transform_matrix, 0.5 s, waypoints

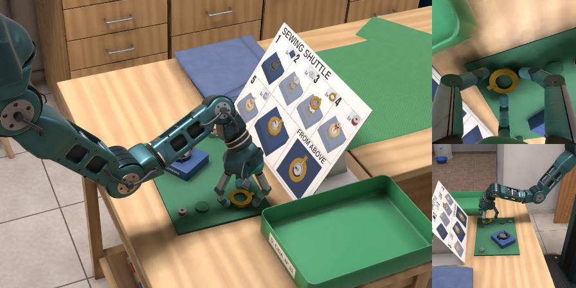R 582 -35 29, 0 0 -100, -51 86 0, 62, tips 0 -39 152, 34 20 152, -34 20 152. Camera -173 -1049 1220, 43 64 -63, 85 -53 3
matrix: -0.860 -0.511 0.001 0.582 -0.511 0.860 -0.002 -0.035 0.000 -0.002 -1.000 0.029; gripper: 0.062; thumb: 0.000 -0.039 0.152; index: 0.034 0.020 0.152; middle: -0.034 0.020 0.152

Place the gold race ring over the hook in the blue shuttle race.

matrix: -0.859 -0.512 0.003 0.582 -0.512 0.859 -0.002 -0.035 -0.001 -0.003 -1.000 0.028; gripper: 0.056; thumb: 0.000 -0.036 0.152; index: 0.031 0.018 0.152; middle: -0.031 0.018 0.153
